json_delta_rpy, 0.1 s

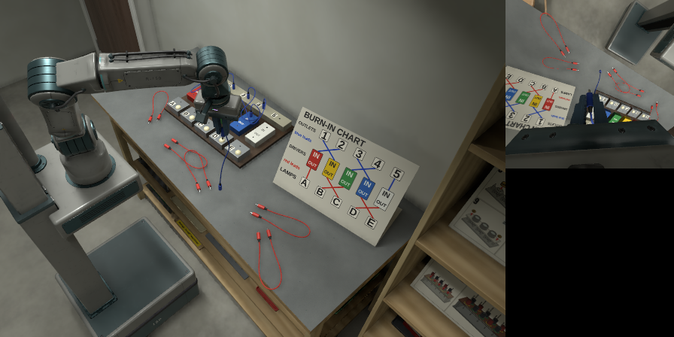R 336 -394 408, 12 7 -99, -54 84 -1, 11. Base. Camera -138 -1042 1164, 44 49 -75, 74 -67 -1

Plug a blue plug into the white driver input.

{"arm": {"grip": 0.00}}
